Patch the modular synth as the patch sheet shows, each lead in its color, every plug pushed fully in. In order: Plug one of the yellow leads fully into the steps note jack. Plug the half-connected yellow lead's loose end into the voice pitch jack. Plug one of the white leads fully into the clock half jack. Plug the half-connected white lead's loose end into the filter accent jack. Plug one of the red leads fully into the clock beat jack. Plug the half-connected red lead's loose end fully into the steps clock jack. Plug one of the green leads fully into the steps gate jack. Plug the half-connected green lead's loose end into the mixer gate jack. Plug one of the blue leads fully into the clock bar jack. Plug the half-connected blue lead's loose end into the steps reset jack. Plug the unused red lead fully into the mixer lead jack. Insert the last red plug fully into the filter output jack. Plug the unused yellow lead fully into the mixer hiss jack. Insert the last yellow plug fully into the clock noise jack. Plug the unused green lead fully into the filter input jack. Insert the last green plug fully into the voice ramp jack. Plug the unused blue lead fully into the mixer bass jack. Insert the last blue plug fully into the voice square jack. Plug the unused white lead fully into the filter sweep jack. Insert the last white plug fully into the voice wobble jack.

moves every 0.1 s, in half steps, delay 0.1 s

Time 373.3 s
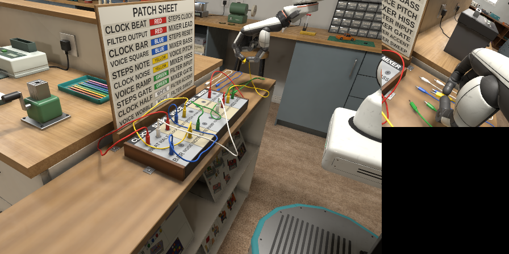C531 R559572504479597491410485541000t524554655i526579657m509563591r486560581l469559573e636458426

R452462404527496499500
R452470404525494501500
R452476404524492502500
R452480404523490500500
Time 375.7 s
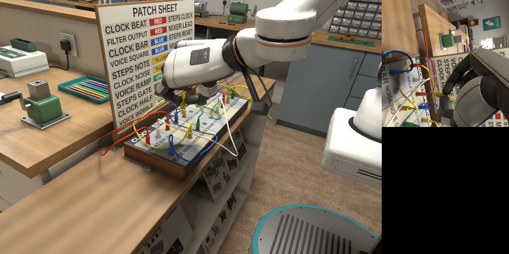C531 R500570393493576564400491501000t525554655i527579657m509564589r486561580l469559572e616461393

R499550499503498492500i500495497
R500550500503500492500t500504498i500496498
R501548501504500493500
R501542501503500494500
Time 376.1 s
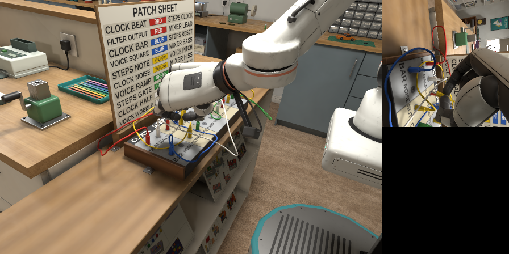C531 R500582393499574567400498500000t524554655i526579657m509564589r485561579l469559572e606466389

R500522500m500500501l501500501
R501504501
R503498500r500500501
hold
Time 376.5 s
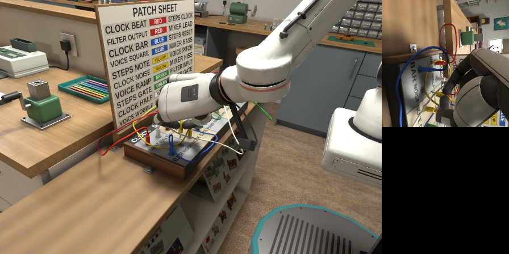C531 R500586393500574568400500500000t524554655i526579657m509564590r485561580l469559573e604467388

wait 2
R503498503
hold
R503498503
hold
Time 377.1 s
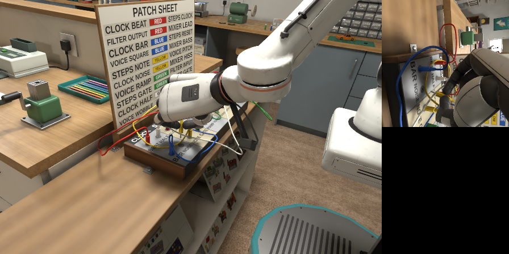C531 R500586393500574567400499500000t524554655i526579657m509564590r485561581l469559573e604467388

hold
R501498501501500499500
R501504501
R503516503
R504522504
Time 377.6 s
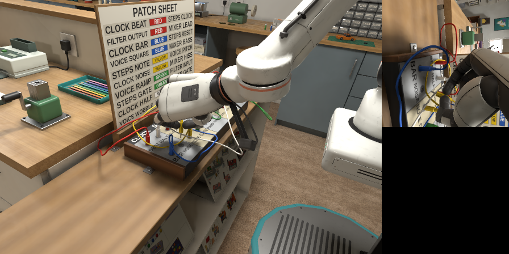C531 R500586393500573568400500500000t524554655i526579657m509564590r485561581l469559573e603468387

R503520503
R501512501t501505498i501495497
Rt501506498i501494497r500500499
R503502503t501507497i501493496m500500499
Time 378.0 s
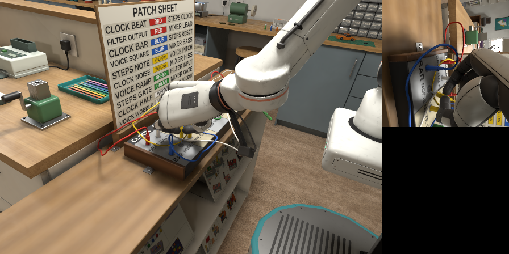C531 R500590393500573568400500500000t524554654i526579657m509564590r485561581l469559573e602468387

Rl500500499
Rt502508496i502491495
Rt502509496
hold
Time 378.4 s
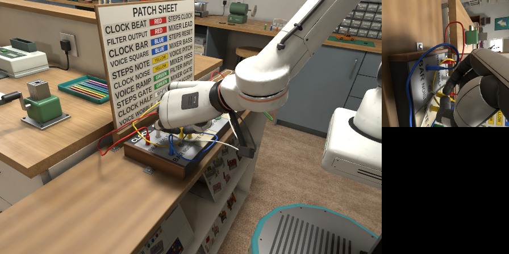C531 R500590393500573568400500500000t524554654i526579657m509564589r486561580l468559572e602468387

Rr500501499
hold
hold
R503488492
R503478483
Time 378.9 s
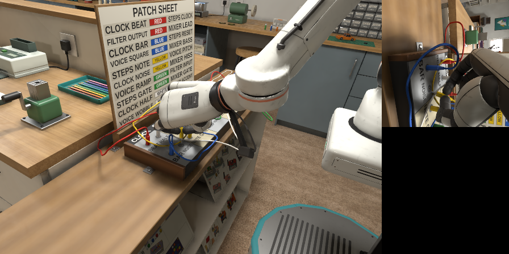C531 R501590393500573568400500500000t524554654i526579657m509564589r486561579l468559572e602468387

R501482475t501508497i501492496
R501496472t501505498i501495497
R502508484t501504498
R501512504i501495498m500500501l501500501
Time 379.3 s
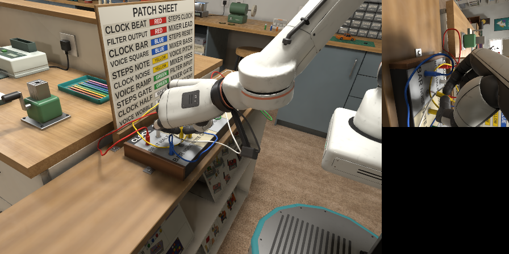C531 R501587388500573568400500500000t524554655i526579657m509564589r486561579l468559572e603468385

R501508521r500500501
R502502528
R502502523
R502504517
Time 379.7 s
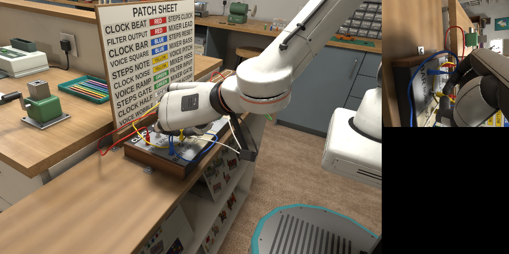C531 R500589391500573568400500500000t524554655i526579657m509564590r486561580l469559573e602469386

R501502510
hold
hold
hold
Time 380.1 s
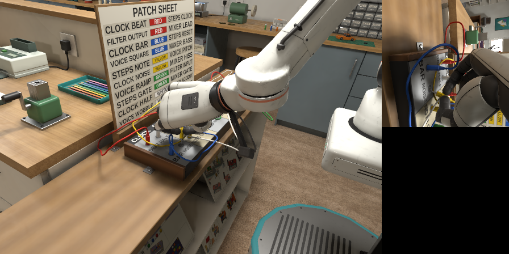C531 R501590393500573568400500500000t524554655i526579657m509564590r486561580l469559573e602468387

hold
hold
R501498499
hold
R501500499
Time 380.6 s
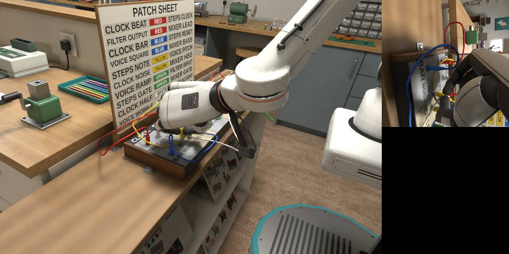C531 R501590393500573568400500500000t524554655i526579657m509564590r486561580l469559573e602468387

R501500499
R500500497
R500502497
R503504497t501506497i501495497
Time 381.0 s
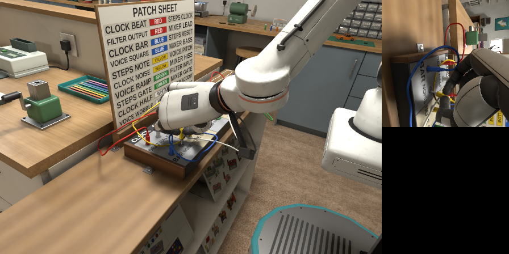C531 R500590392500573568400500500000t524554655i526579657m509564590r486561580l469559573e602469386

R503504497t501505498
R502500493
R502498490503500500500
R502498487
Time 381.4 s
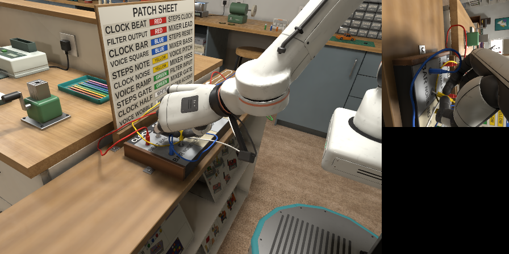C531 R500591391500573568400500500000t524554655i526579657m509564590r486561580l469559573e601469386

R503498486504500501500
R503500486504500501500
R500502486503500500500t501506497
R500500492t501507497i501494497
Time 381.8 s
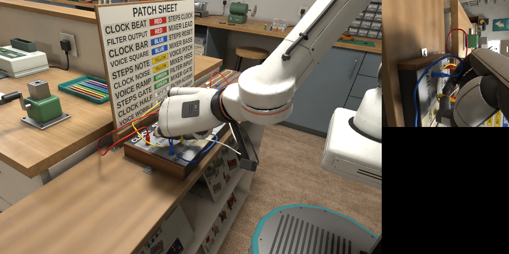C531 R501591388500571570400499500000t524553655i526579657m509564590r486561580l469559573e600470383

Ri501493497m500500499r500500499
Rt502509496i501492496
hold
Rt502510495i502491495l500500499
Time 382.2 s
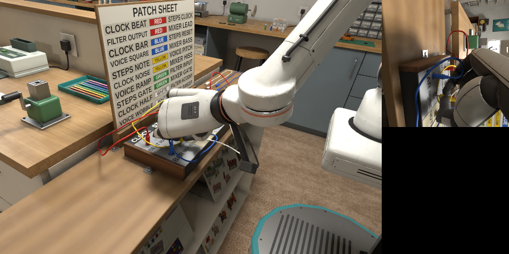C531 R501591387500571571400500500000t524554655i526579657m509564589r486561580l469559573e600471383

hold
hold
Rl501500500
hold
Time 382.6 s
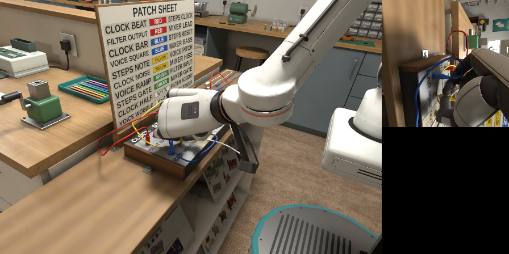C531 R500591387500571571400500500000t524554655i526579657m509564589r486561580l468559572e600471383

Rt503513494i502488493m500500501l501500501
R504502499t503518490i503483489
R506504500t504518490
R506508500t504518490i503482489
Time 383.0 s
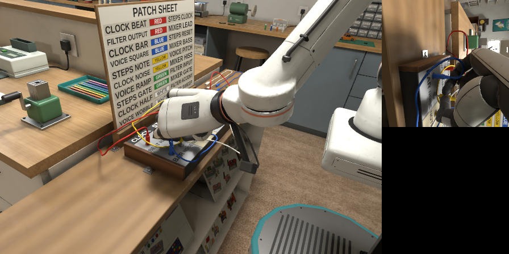C531 R501591387500571570400499500000t523555655i531579658m509564590r486561580l469559573e600471383

R506512500501500499500m500500499
R506512500
R501510501
R501514501
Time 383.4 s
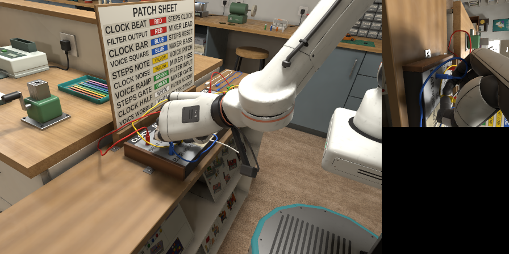C531 R501593387500571571400500500000t523554655i526579658m509564589r486561580l469559573e599471382

R503516500
R504516501
R504514501
R504512501
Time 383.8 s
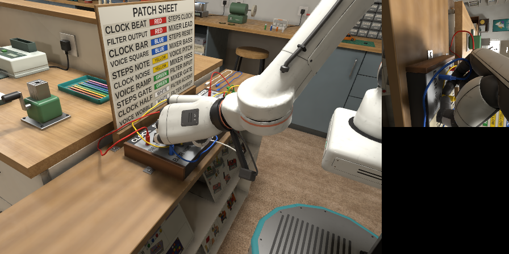C531 R501594387500571571400500500000t523554655i526579658m509564589r486561580l469559573e598472381

hold
hold
hold
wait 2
R506504503t504517491i504483490m500500501
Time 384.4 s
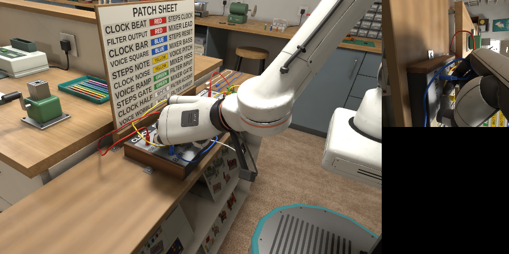C531 R501595387500571571400499500000t523554655i526579658m509564589r486561580l469559573e598473381

R506502503t503509494i502491493m500499506r500498503l501498503
Rt502497499i500503497m500497511r500498505l501498504
Rt501491501i499508499m499499512r500497508l501498507
Rt501490502i499509500m499500506l500498506
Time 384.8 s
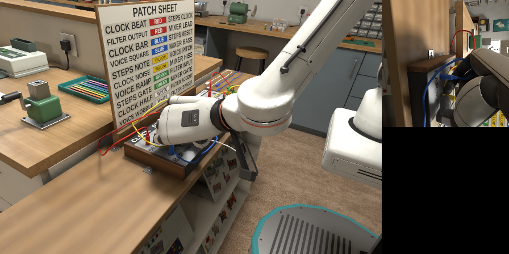C531 R501595387500571571400500500000t524554653i526581656m509561597r486559584l469557576e598472381

R501498501t500493501i499508502m500500503l500499504
Rt500496500i499506501m500500503r500500503l500500502
Rr500500503l501500502
Rm500500503l501500502
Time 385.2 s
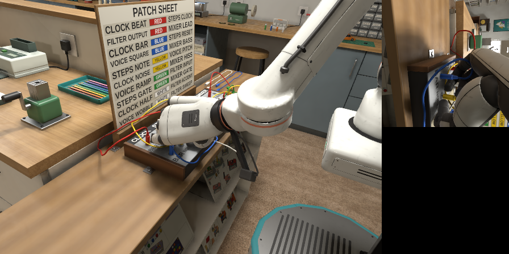C531 R501595387500571571400500500010t524545655i525590657m509561603r486558590l469556581e598472381

Rt501501500m500501502r500500503l501500502
R500492503i500499500l500500502
R498482507t500501500r500499502
R498474510i500498500
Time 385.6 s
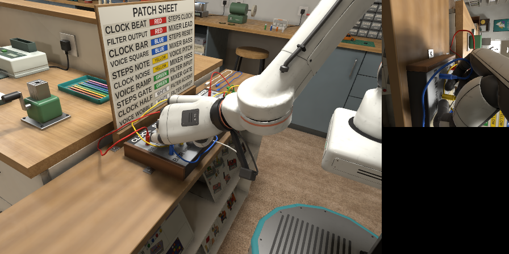C531 R501593388500570571400500500010t525545655i525590657m509562605r486558593l469556584e599472382

R500474511i500497500l501500501
R500480508
R500490506
hold
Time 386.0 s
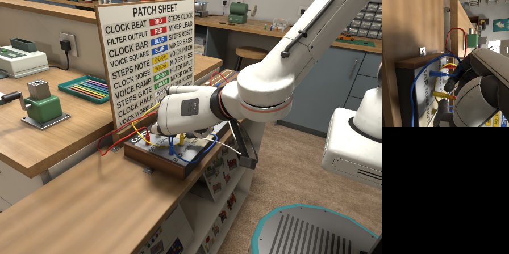C531 R500590389500571571400500500009t524545655i525588657m509562605r486557594l470556585e601470384

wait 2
Rt500504500i501495500
hold
Rt500504500i501495500
Rt500503500i500494500
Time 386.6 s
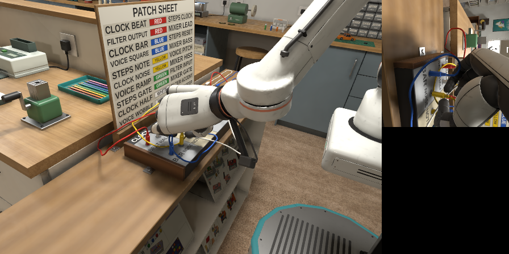C531 R500589389500571571400500500004t524548655i526585657m509562605r486557594l470556585e601470384

Rt500503500
Rt500503500i500494500
Rt500504500i501494500
Rt500500499i500498499
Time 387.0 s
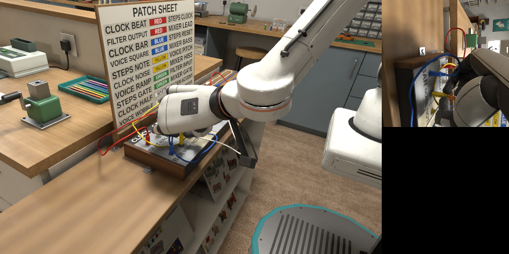C531 R500589389500571571400500500000t524551655i526579658m509562605r486557594l470556585e601470384

Rt501505497i501494496m500500498r500501498l500500498
Rt502511494i502489493m500499495r500500496l500500496
Rt502516492i503486491r500500496l501500496
Rt502516492i503485491m500500495r500500496l501501496
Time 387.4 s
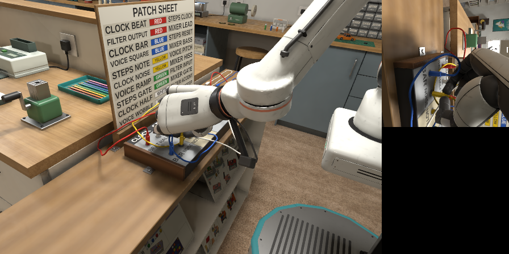C531 R500589389500571571400500500000t524553654i526577656m509561601r486557590l470556581e601470384

Rt502516492i503485491m500500495r500500496l501501496
Rr500500496
Rt502516492i502484490m500500496r499501496l500501497
Rm500500496r499501496l500501497
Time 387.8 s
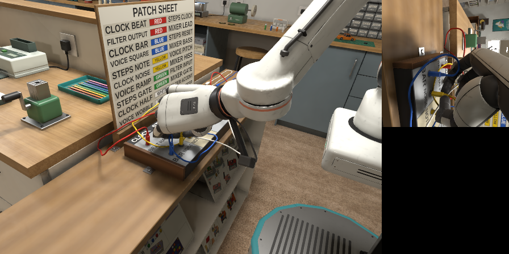C531 R500589389500571571400500500000t525554654i530577656m509562596r486557586l470557578e601470384

Rm500500496r500501496l500501497
R504500499i502484491m500500496r500501496l500501497
R506502497
R507506499m500501497r499502498l500501498
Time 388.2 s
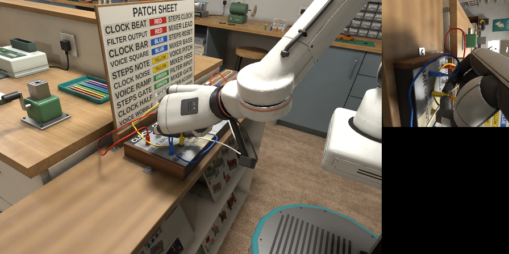C531 R500589389500571571400500500000t524554654i528577656m509562591r486558581l469559573e601470384

R506510500
R506514500m500502498r499502499
R506518500
R506520500
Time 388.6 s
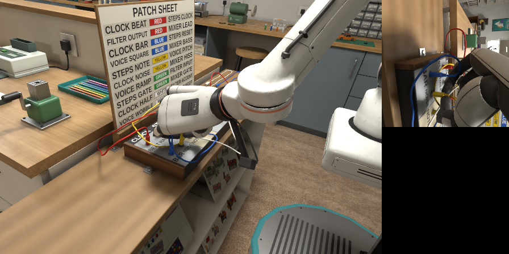C531 R500590389500571571400499500000t523554653i528577656m509563589r485560580l469559572e600470383

R506518503
hold
hold
hold
R508508503t505514494i501485492m500500502r500501500l500500501
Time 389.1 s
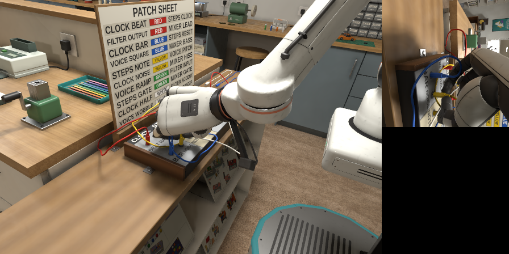C531 R500590388500571570400499500000t521554653i528577656m509564588r485560580l469559572e600470383

R508502503t504505498i500494496m500499507r500498503l502497503
Rt503495501i498505500m500499508r500498507l502496507
Rt502492502i498510501m500497512r500497512l501497510
Rt502491502i498511501m499499511r500499510l500499508
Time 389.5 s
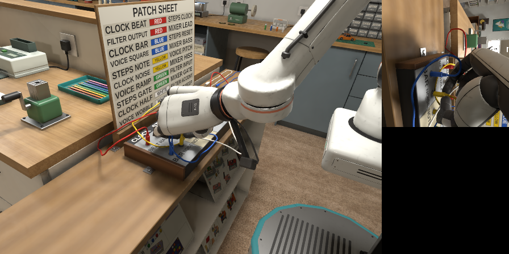C531 R501590389500571570400500500000t523552653i527580656m509563596r486558585l470556577e601470383

Rt501494501i497508500
Rt500498500i498502500r500500503l501500502
Ri499499500
R500496500t500501500
R499492501
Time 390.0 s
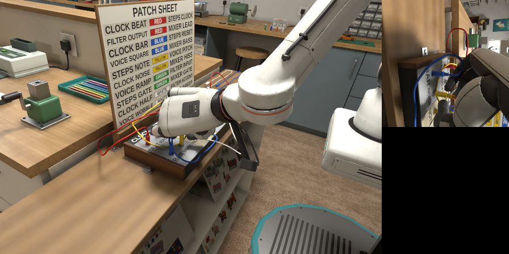C531 R501591389500571571400500500010t524545655i525589657m508562605r486557594l470555584e600470383

R499488501
hold
hold
hold
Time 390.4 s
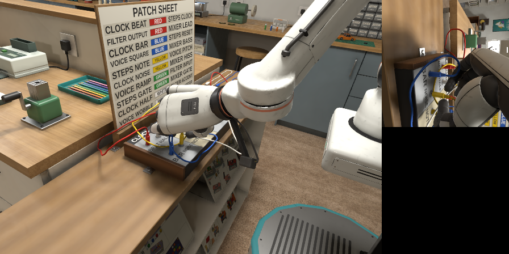C531 R500589389500571571400500500009t524546655i525589657m508562605r486557594l470555584e601470384

hold
Rt500504500i501494500
hold
Rt500504500
Rt500503500i500494500
Ri500494500
